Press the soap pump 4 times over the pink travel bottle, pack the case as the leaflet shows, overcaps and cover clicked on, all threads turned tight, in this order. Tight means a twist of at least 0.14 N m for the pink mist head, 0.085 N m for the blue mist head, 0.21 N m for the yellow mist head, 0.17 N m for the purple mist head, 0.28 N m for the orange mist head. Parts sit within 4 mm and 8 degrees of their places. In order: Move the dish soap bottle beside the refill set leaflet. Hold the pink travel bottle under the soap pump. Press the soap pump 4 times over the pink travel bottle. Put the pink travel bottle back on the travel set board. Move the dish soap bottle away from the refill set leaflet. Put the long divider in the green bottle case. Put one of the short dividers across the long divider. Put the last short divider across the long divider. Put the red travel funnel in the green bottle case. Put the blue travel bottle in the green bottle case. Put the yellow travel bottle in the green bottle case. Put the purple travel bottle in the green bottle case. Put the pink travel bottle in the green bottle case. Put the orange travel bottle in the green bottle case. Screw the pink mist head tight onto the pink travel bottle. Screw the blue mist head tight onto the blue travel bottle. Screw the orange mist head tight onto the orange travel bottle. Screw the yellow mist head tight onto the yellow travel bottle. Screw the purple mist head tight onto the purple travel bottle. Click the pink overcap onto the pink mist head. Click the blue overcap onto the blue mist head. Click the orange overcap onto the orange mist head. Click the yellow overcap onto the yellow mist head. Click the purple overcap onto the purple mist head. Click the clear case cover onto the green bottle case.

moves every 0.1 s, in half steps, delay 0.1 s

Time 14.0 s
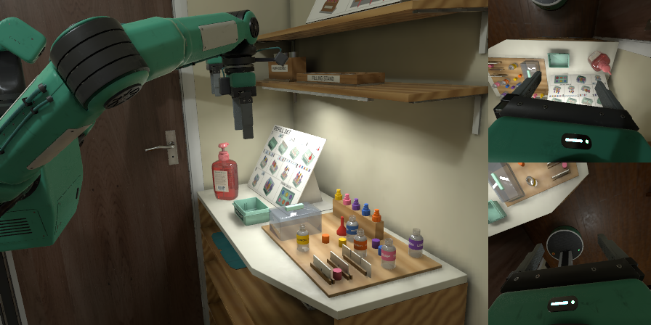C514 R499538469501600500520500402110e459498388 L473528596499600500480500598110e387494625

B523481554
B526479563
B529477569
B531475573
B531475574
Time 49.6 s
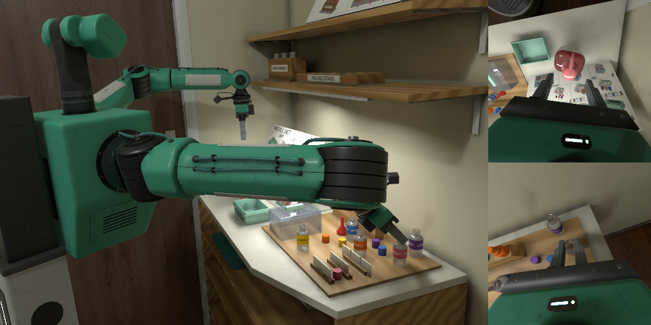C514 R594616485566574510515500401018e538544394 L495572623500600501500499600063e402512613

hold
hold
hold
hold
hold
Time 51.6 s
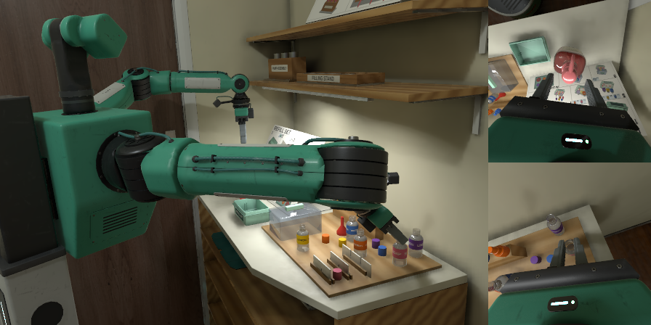C514 R594616486567574511515500401018e538544394 L494578623501600500501500600063e401515615

L498554500
L498550500e507522505
L498540500e510514502
L498530500
L498526498
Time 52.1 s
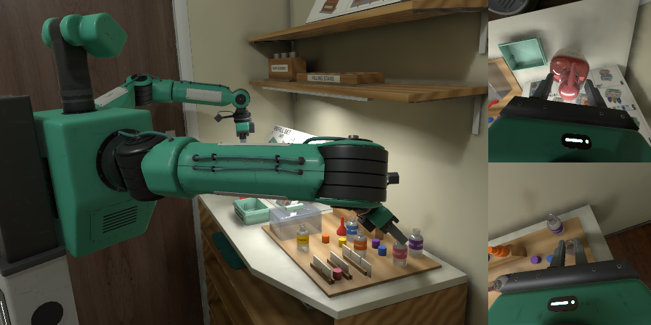C514 R594616486567574511515500401018e538544394 L494591623500600500501500600063e402520616

L498522500
L498512500
hold
hold
L498498500500500500460
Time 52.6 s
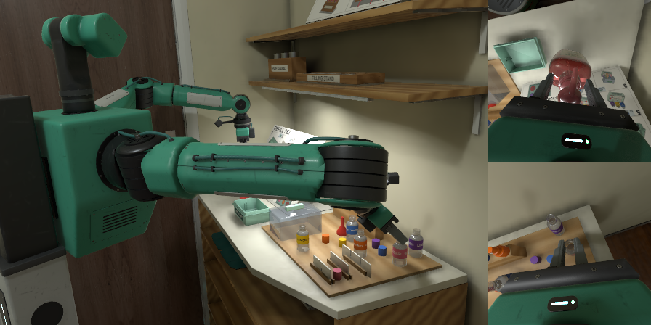C514 R594616486567574511515500401018e538544394 L494594623501600500501500600063e402522616

L498498500500500500460
L500498500500500500460
L500498500500500500490
L498498500500500500490
L498498500500500500490
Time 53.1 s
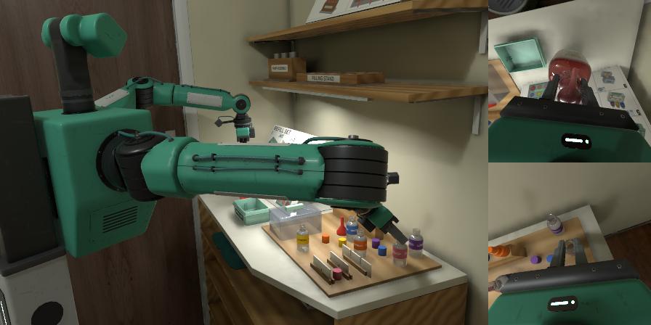C514 R594616486567574511515500401018e538544394 L494594623500600500501500600042e402522616

hold
hold
hold
hold
hold
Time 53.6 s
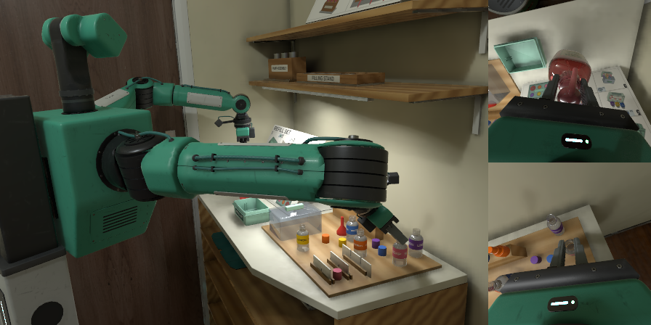C514 R594616486567574511515500401018e538544394 L494594623500600500501500600042e402522616

hold
hold
L500496498
hold
hold
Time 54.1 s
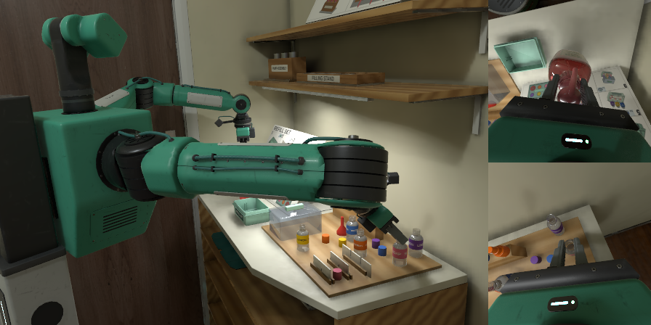C514 R594616486567574511515500401018e538544394 L494594623500600500501500600042e402522616

hold
hold
hold
hold
hold
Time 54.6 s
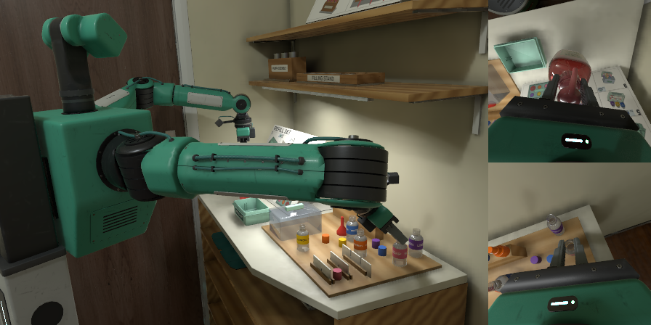C514 R594616486567574511515500401018e538544394 L494594623500600500501500600042e402522616

hold
hold
hold
hold
hold
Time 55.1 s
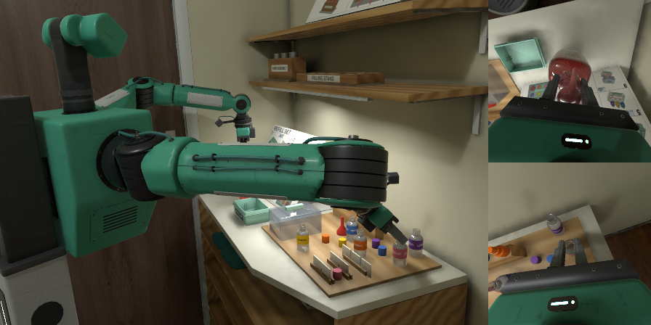C514 R594616486567574511515500401018e538544394 L494594623500600500501500600042e402522616

hold
hold
hold
hold
hold
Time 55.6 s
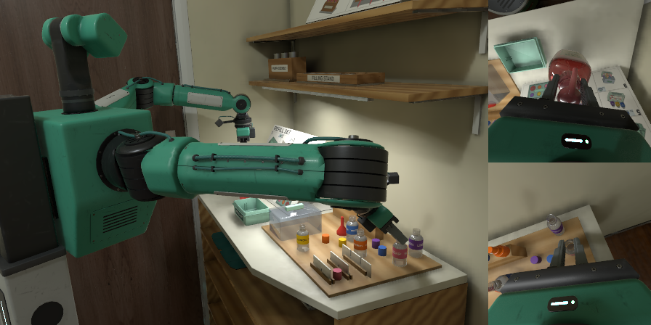C514 R594616486567574511515500401018e538544394 L494594623500600500501500600042e402522616

hold
R498502500500500500518 L496482501500502500500
R498496500 L493468503500508500500
R492484499 L489468506500526498500
R486468498 L480474511500544498500e487498506
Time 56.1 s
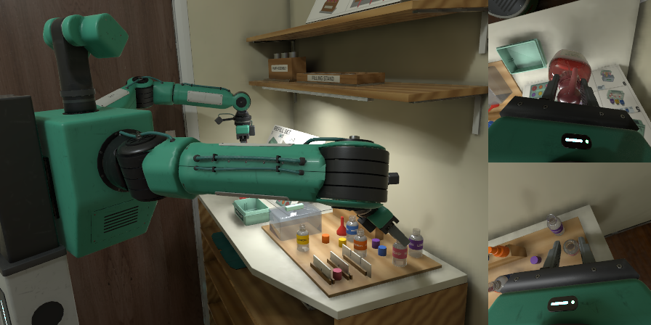C514 R594616486566574510515500401036e538544393 L494591624500600500511500599042e401521617

R486458498 L471484517500558498500e484502509
R490458500500502502494 L470488519500566498500e482508511
R488472498501514508500 L470494519500570500500e482512511
R482488497503526515500 L472494519502572500500e482512511
R476498496505534517500 L470492521502572498500e479512513
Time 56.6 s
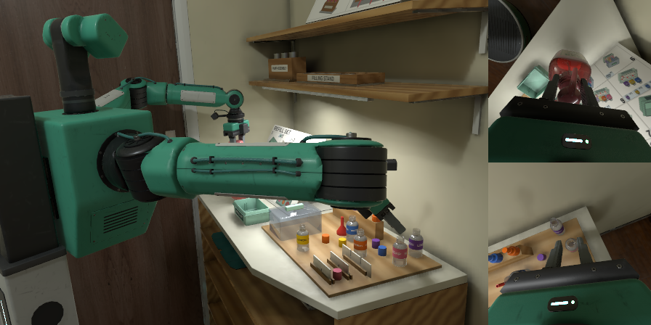C514 R591608485563578505505502400030e537542393 L487590629500600500567500574042e394523620

R470504495503540519500 L468492521500570498500e476512512
R468506496502542521500 L468494519500570500500e480510509
R468506498504540523500 L470492519500572500500e484508507
R466508496504540523500 L472492519500572500500e482508507
R464508496504542521500 L470492519502570498500e480510509
